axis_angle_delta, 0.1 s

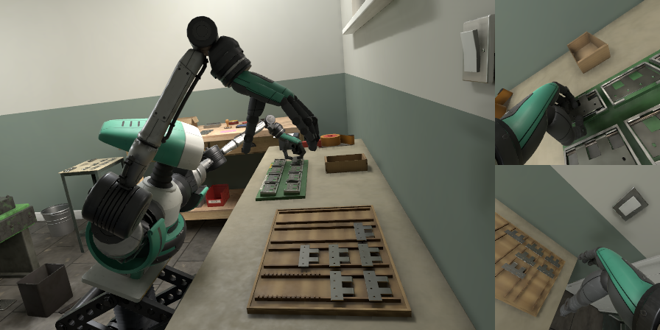R 554 -350 1174, -1 0 -100, 100 0 -1, 96, tips 15 -12 123, 21 106 124, 4 106 125, -13 107 122, -28 104 102. L 514 669 880, 3 -14 -99, -100 0 -3, 9, tips 18 -30 107, 18 -62 108, 6 -45 65, -10 -43 57, -21 -42 52. Base. Camera 622 -974 1304, -20 95 -25, 98 17 -13

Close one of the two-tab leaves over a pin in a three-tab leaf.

right position: 0.0 0.0 0.0
left position: 0.6 0.0 0.8; gripper: 0.0; thumb: 0.1 -0.4 -0.3; index: 0.1 0.3 -0.1; middle: 0.0 0.1 0.0; ring: 0.0 0.1 0.0; little: 0.0 0.1 0.1
base: 0.0 0.0 0.0
